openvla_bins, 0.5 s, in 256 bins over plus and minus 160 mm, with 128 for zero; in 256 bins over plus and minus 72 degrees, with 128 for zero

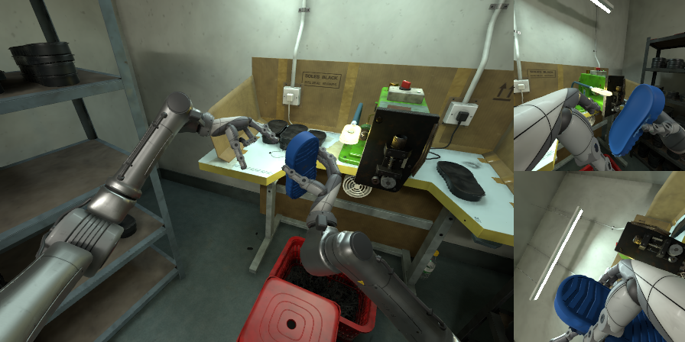R 121 -31 591, -53 -72 44, 85 -45 28, 80, tips 10 -3 135, 25 94 136, 7 94 135, -11 96 131. L 6 -55 651, 64 77 9, -69 62 -38, 104, tips 9 10 133, 25 -111 135, 7 -113 135, -11 -43 71. Base. Head 0 32. Camera 1278, 0 -84 -54

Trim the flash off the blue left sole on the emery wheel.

89 124 120 125 128 116 160 128 128 128 128 128 128 128 128 128 128 128 128 146 141 120 128 127 129 255 128 128 128 128 128 128 128 128 128 128 128 128 128 128 128 128 128
